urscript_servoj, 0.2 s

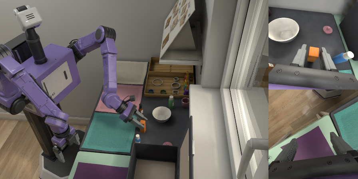R joints 170 0 -7 119 18 -59 8, 427 -285 889, 0 0 -100, 0 100 0, 94. L joints 128 2 40 100 -99 -62 -43, 617 51 825, 78 14 -62, 18 -98 0, 40. Torso joints 592. Base. Camera 1075 -710 1829, -41 63 -66, 87 49 -7
servoj([2.9590, -0.0081, -0.1175, 2.0762, 0.3147, -1.0344, 0.1392]) # right
rq_move(0) # right
servoj([2.2300, 0.0408, 0.7008, 1.7399, -1.7291, -1.0809, -0.7568]) # left
rq_move(147) # left
set_torso([0.592])
set_base([0.000, 0.000, 0.0000])

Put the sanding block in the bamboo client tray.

servoj([2.2227, 0.0381, 0.6973, 1.7329, -1.7358, -1.0767, -0.7554]) # left
set_base([0.000, 0.000, 0.0005])
